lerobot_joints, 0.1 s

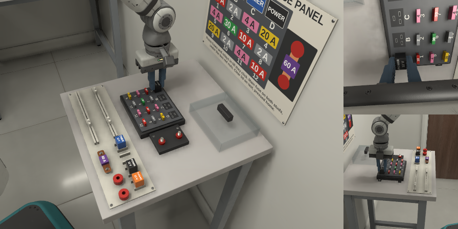R joints 12 42 97 0 41 97, 618 -115 45, 0 0 -100, -95 32 0, 20. Torso joints 485. Camera 153 -598 626, 51 46 -73, 70 -71 5
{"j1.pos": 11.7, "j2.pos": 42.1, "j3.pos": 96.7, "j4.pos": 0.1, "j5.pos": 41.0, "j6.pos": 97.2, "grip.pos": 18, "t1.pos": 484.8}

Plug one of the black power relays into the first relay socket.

{"j1.pos": 11.7, "j2.pos": 42.1, "j3.pos": 96.6, "j4.pos": 0.1, "j5.pos": 41.1, "j6.pos": 97.2, "grip.pos": 32, "t1.pos": 485.0}
